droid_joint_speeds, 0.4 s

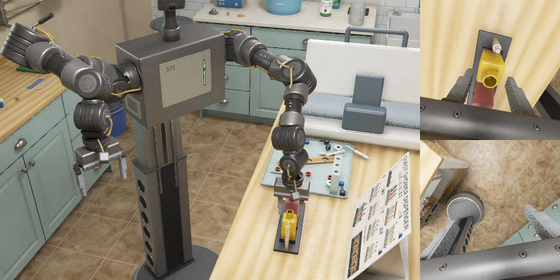R joints -19 132 16 113 -65 32 134, 418 -476 407, 0 0 -100, 0 -100 0, 110. L joints 94 -1 -125 65 -60 18 -72, 600 77 132, -1 1 -100, -78 -63 0, 54. Torso joints 925. Base. Camera 1488 -884 1230, -69 50 -53, 60 80 -3

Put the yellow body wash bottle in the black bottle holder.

[0.00, 0.00, 0.00, 0.00, 0.00, 0.00, 0.01, 0.00, 0.02, 0.21, 0.27, 0.28, -0.21, -0.21, 0.83, 0.49, 0.000, 0.000, 0.000, 0.000]
